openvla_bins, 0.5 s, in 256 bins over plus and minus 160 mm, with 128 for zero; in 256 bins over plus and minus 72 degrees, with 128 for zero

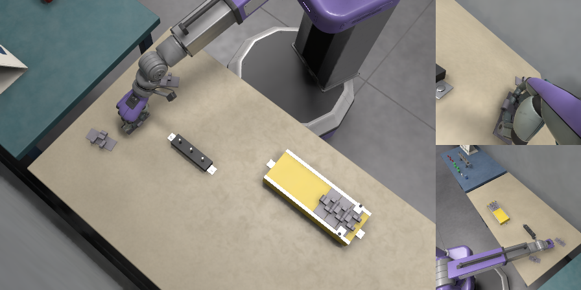R -253 -70 1531, -2 34 94, -70 67 -26, 1, tips 18 32 104, 19 62 104, 7 33 77, -8 29 70, -17 30 61. Base. Camera 1426, 1 -33 -95

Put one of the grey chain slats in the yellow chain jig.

153 128 92 137 117 109 0 128 128 128 128 128 128 128 128 126 128 128 126 128 128 127 128 128 128
